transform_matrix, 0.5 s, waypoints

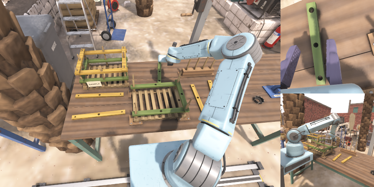R 719 -89 125, 63 -9 -77, -15 -99 -1, 44. Base. Head -6 54. Camera 12 177 756, 58 -6 -81, -10 -100 0
matrix: 0.761 -0.146 0.632 0.719 -0.116 -0.989 -0.089 -0.089 0.638 -0.005 -0.770 0.125; gripper: 0.044
base: 0.000 0.000 0.000
head: -0.100 0.950

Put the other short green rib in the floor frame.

matrix: 0.752 -0.191 0.631 0.787 -0.147 -0.982 -0.122 -0.075 0.643 -0.001 -0.766 0.048
